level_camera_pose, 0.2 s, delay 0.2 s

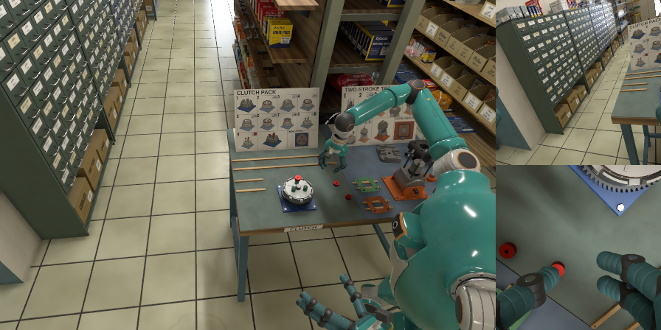R 377 882 903, -1 100 1, -80 -1 60, 31, tips 0 -25 146, 12 23 146, -12 23 147. L 202 674 291, -55 7 83, 79 36 50, 126, tips 0 75 145, 12 -74 147, -12 -74 147. Base. Camera 1011, 3 70 72, 100 -4 0
R594720476499600501420499560031t500500500i500500500m500500500 L550669323445507583579536550126t500500500i500500500m500500500 B500500500

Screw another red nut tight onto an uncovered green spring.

R609727480501600500400500503032i500501500m500501500 L550668323
